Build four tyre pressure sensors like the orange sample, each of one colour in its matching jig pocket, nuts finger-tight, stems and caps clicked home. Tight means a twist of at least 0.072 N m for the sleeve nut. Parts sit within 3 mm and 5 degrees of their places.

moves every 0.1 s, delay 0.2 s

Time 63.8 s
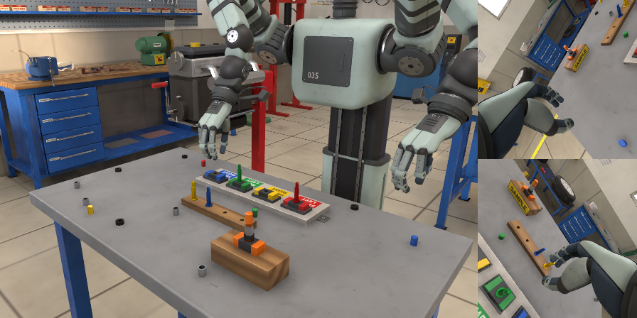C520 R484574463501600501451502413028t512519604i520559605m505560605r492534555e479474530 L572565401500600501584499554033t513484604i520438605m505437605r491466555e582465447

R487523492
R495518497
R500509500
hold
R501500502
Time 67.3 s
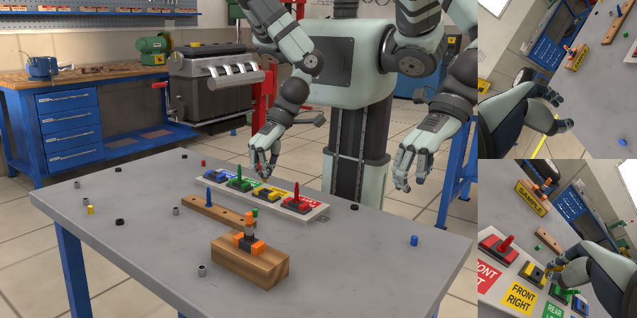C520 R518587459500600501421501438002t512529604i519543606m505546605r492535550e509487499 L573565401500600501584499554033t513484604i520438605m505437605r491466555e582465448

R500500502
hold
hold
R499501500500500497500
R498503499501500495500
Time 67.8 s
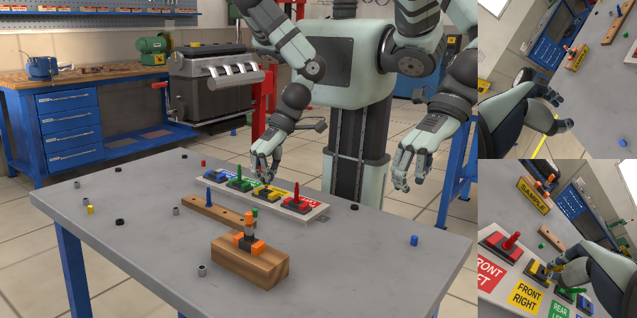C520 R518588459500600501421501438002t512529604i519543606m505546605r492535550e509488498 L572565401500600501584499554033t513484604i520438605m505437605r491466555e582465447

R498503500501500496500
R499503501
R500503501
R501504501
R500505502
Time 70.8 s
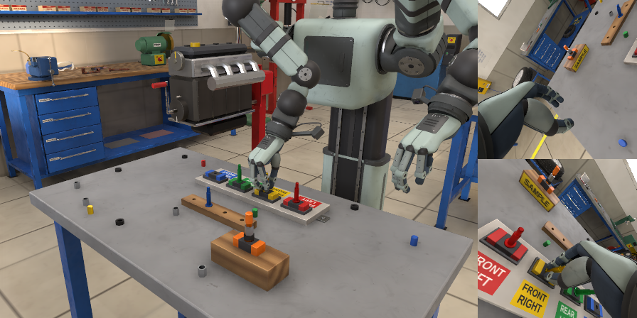C520 R517593459505600502421505438006t513526605i519544606m505546604r492535549e503493498 L572565401500600501584499554033t513484604i520438605m505437605r491466555e582464447

R500483501t500496500i501513499m500508500r500499504
R498472501i501505501m500501500r500500503
R495466500t500501500i501498502
R488465499r500500501
R480468496
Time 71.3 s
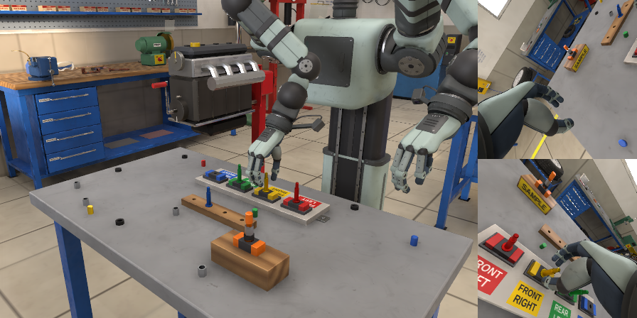C520 R517585459505600502421505438031t513518605i520562605m505561605r492534555e502486502 L572565401500600501584499554033t513484604i520438605m505437605r491466555e582464447

R468474492499501501500
R458481488499501502500
R451490486
R450499485499500502500e476510511
R457515488
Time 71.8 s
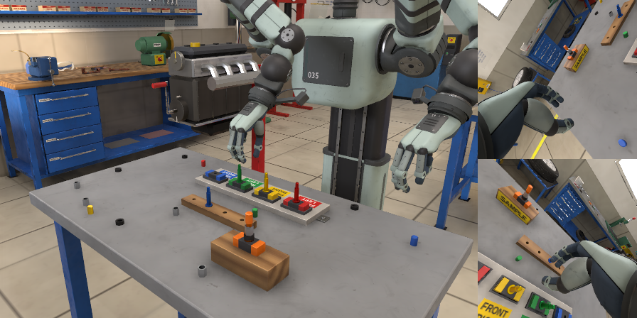C520 R504572455504600501421503439028t513519605i520560606m505560605r492534555e495479509 L572565401500600501584499554033t513484604i520438605m505437605r491466555e582465447

R467529492
R482530496
R493522499499500501500
R500511501
hold
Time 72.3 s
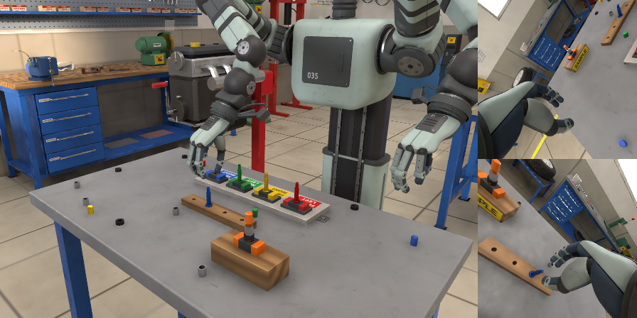C520 R484582449502600501421502439028t513519605i520560606m505560605r492534555e486489510 L572565401500600501584499554033t513484604i520438605m505437605r491466555e582465447

hold
R500500501
R499501501t500502500i500497500m500498500
R499507501t500505500i500494500m500495500
R500514501
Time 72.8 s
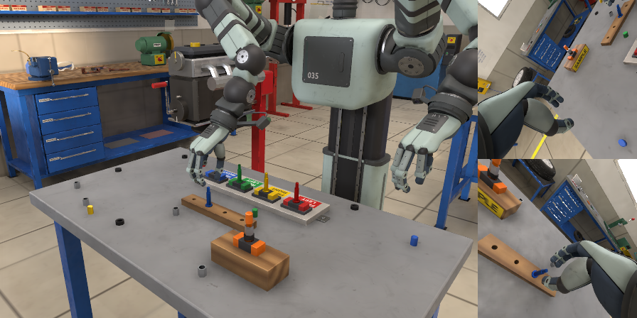C520 R484584448501600500421501439028t513519605i520560606m505560605r492534555e486490510 L572565401500600501584499554033t513484604i520438605m505437605r491466555e582465447

R500523501t500505500i500494500m500495500
R500527501501500500500t500504500i500494500m500495500
R500522501t500504500i500494500m500495500
R500513502t500505500i500494500m500495500
R500506502t500505500i500494500m500495500
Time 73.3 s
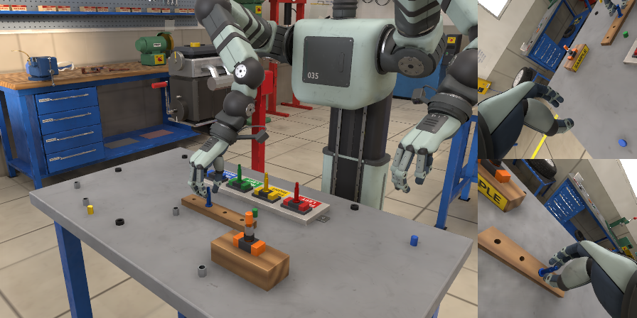C520 R484593448501600501421501439015t513525605i520552606m505553605r492534555e486496507 L572565401500600501584499554033t513484604i520438605m505437605r491466555e582465447

Rt500505500i500493500m500495500
Rt500505500m500495500
Rt500500499i499498499m500494500
Rt500505498i499497498m500498498
R500498501t501508497i499496498m500498497r500500498
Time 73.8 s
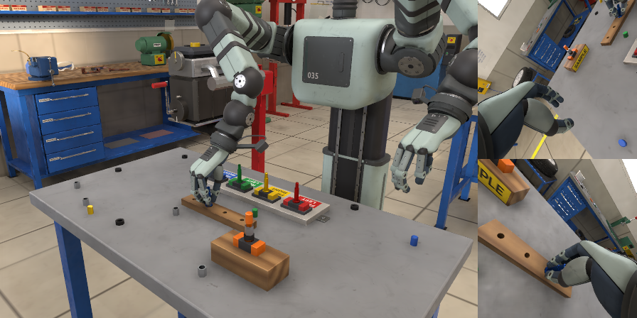C520 R484596448501600501421501439003t513530605i521544606m505547606r492534555e486498506 L572565401500600501584499554033t513484604i520438605m505437605r491466555e582465447

R501491502t501507498i499497499m500499498
R501482505r500500497
R501477515499505501500t500505499
R501477528500510501500m500497499r500500498e496485510
R501483541500515500500e496487510
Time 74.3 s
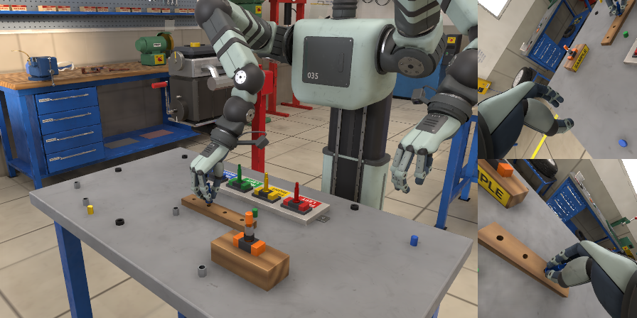C520 R484593449501600501421501439002t513531604i520544606m505547605r492534553e486495507 L572565401500600501584499554033t513484604i520438605m505437605r491466555e582465447

R501489550500519500500t501506498i499496499r500501498e498487509
R502493553500520500500t501507498m500496498e508481504
R503494553500520500500t501508498i499495499r500501498e517476501
R503496552501520500500r500501498e521476499
R502500547501519500500e518484498
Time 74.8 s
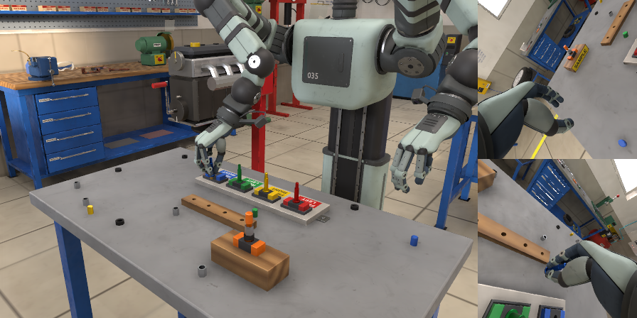C520 R485585469501600500408501462002t513531604i520544606m506547605r492535551e486487511 L572565401500600501584499554033t513484604i520438605m505437605r491466555e582465447

R501508532500513500500
R500514516
R500512506501501500500
hold
hold
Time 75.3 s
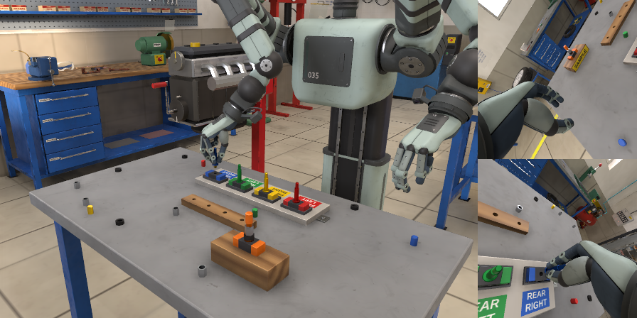C520 R486588488501600500401501487001t513530605i520543606m506547605r492536549e492482509 L572565401500600501584499554033t513484604i520438605m505437605r491466555e582465447

hold
hold
hold
R499501500498500498500
R499503500497500497500
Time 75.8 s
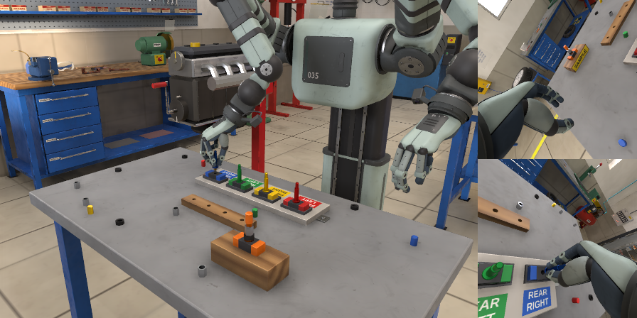C520 R486588488501600501401501487001t513530605i520543606m506547605r492536549e493482509 L573565401500600501584499554033t513484604i520438605m505437605r491466555e582465447

R500503501
R500503502
R501503502
R501504501
R500506501
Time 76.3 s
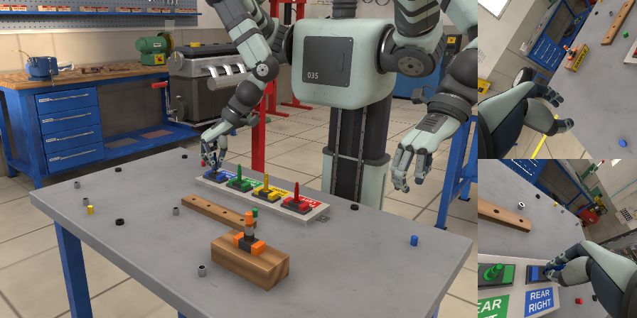C520 R486590488503600498401503487001t513530605i520543606m506547605r492536549e491483510 L572565401500600501584499554033t513484604i520438605m505437605r491466555e582465447

R500508501
R500509501t502508497i499498499
R500511501
R501511501
R502511501
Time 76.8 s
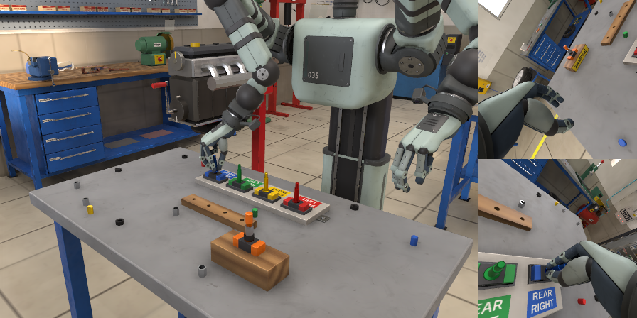C520 R486592488503600498401502487001t513530605i520542606m506546604r492536549e491485508 L573565401500600501584499554033t513484604i520438605m505437605r491466555e582465447

R501509501
R502507501t501509497i499498499
R502503502
R502499502
R502496502
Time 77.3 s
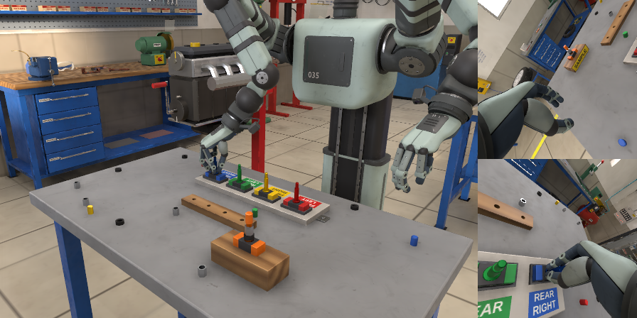C520 R485593488502600498401502487001t513529605i519540605m505545603r492536549e491486508 L573565401500600501584499554033t513484604i520438605m505437605r491466555e582465447

R501494501
R501495501
hold
hold
hold
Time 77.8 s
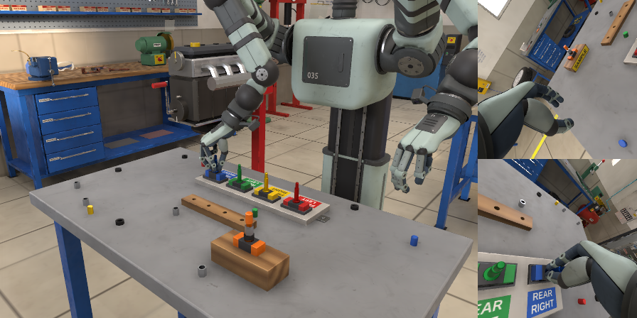C520 R486592488503600498401503487001t513529604i519541605m506545604r492536549e491485509 L572565401500600501584499554033t513484604i520438605m505437605r491466555e582465447

R501502501t500505499i500499500m500498500
R501504501t501500500i500501500m500500501
R501504501t500499500m500501500
hold
Rt500499500i500501501m500502500
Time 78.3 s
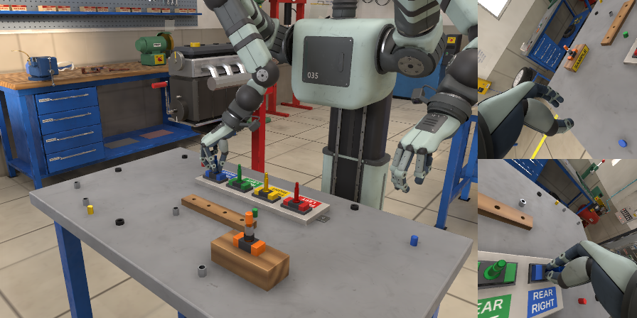C520 R486593488503600498401503487002t513528605i520541605m506545605r492536549e491485508 L572565401500600501584499554033t513484604i520438605m505437605r491466555e582465447

Rt500499500i500502501m500503501
Rt500495500i500508502m500507501
R500498502t500492500i500514499m500512501r500499503
R500492502t500490499i499521497m500517500r500499504
R498484502t500490500i500521497m500515500r500499505
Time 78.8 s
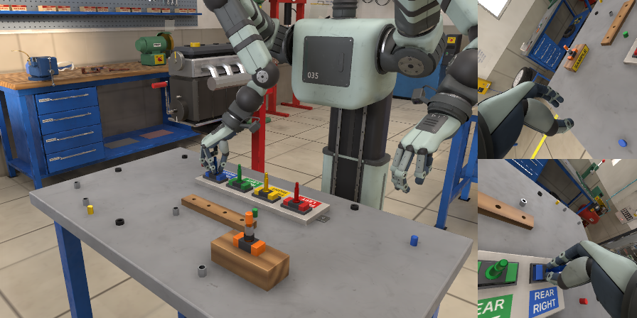C520 R486593488503600498401503487007t513526605i519544606m505548604r492536549e491486508 L572565401500600501584499554033t513484604i520438605m505437605r491466555e582465447

R494475504t500494500i500511499m500506500r500499504
R488470506500499500500t500498500i501502501
R478474510500493500500t500501500e478481537
R468483513500487500500r500500501
R458495516500483500500
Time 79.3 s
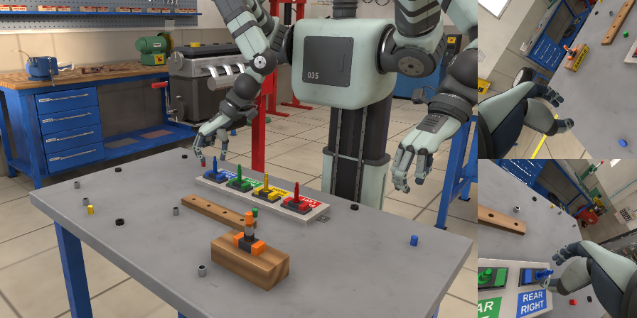C520 R484584489503600498401503486037t513515605i519564605m505564605r492534554e490477515 L573565401500600501584499554033t513484604i520438605m505437605r491466555e582465447

R452504518500482500500
R450508519500482501500
R449509519500481501500
R450509519500481501500
R450508519500481501500
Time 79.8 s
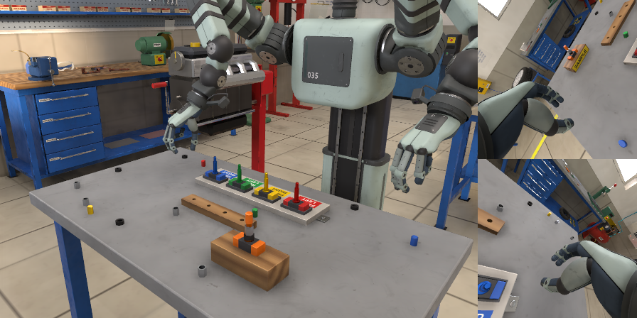C520 R462582496504600499409503460034t513516605i520563605m505563605r492534555e470478544 L572565401500600501584499554033t513484604i520438605m505437605r491466555e582465447

R451508519500482501500
R451508518499482501500
R451509518499481501500
R451509518500481502500e496522517
R455513517500483502500
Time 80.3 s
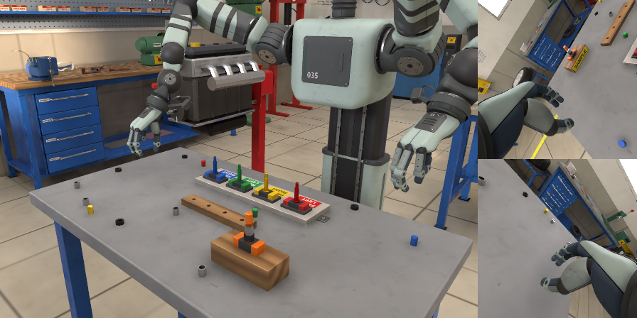C520 R433587506503600499428502431034t513516605i520563605m505563605r492534555e462493578 L572565401500600501584499554033t513484604i520438605m505437605r491466555e582465447

R462517514500486501500
R476519509500491501500
R490517503
R499510500
R502503500500500500500
